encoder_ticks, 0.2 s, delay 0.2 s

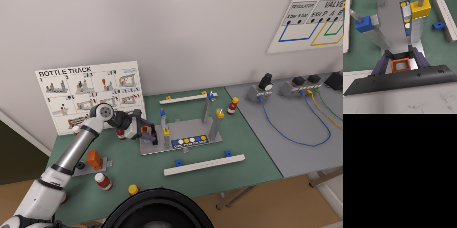R joints -80 66 90 115 74 76 58, 646 -12 64, -1 -71 -70, -100 1 0, 65. Torso joints 687. Base. Camera 246 -16 626, 64 -14 -75, -21 -98 0
1141,2797,3069,3361,2889,2908,2713,65,687,0,0,2048

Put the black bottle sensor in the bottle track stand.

1141,2793,3078,3359,2899,2903,2718,56,687,0,0,2048
